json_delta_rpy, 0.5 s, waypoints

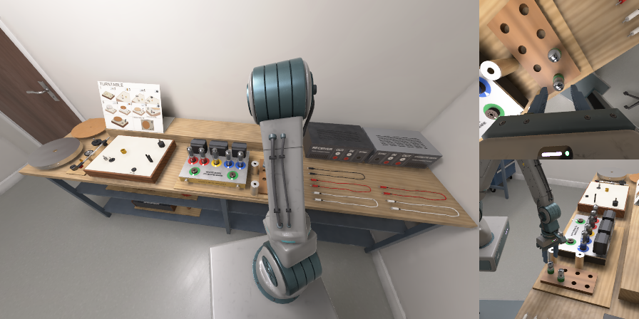R 415 -101 121, 0 -1 -100, -74 -67 1, 46. Base. Head -10 48. Camera 1 137 759, 66 -11 -74, -17 -99 0

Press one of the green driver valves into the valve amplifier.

{"arm": {"position": {"x": -1.0, "y": 2.5, "z": -55.9}, "rotation": {"roll": 0.1, "pitch": 0.5, "yaw": 0.0}}}
